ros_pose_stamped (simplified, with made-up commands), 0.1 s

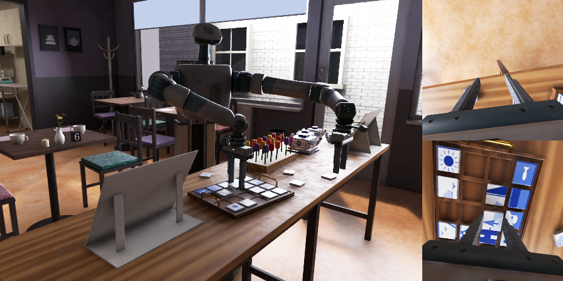R 620 -43 787, 0 0 -100, -93 -36 0, 51. L 704 420 833, 0 0 -100, 47 -88 0, 68. Base. Camera 1804 -591 1276, -91 33 -23, 34 94 1
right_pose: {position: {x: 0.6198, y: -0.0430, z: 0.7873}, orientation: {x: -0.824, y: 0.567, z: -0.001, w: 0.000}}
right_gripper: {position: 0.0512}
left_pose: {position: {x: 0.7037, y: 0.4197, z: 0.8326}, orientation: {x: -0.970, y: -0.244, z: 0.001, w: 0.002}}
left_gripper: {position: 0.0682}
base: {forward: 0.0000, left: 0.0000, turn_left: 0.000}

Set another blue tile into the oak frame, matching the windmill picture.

right_pose: {position: {x: 0.6203, y: -0.0433, z: 0.7844}, orientation: {x: -0.822, y: 0.569, z: 0.013, w: -0.010}}
right_gripper: {position: 0.0422}
left_pose: {position: {x: 0.7038, y: 0.4194, z: 0.8327}, orientation: {x: -0.970, y: -0.244, z: 0.001, w: 0.002}}
base: {forward: 0.0001, left: -0.0001, turn_left: 0.000}
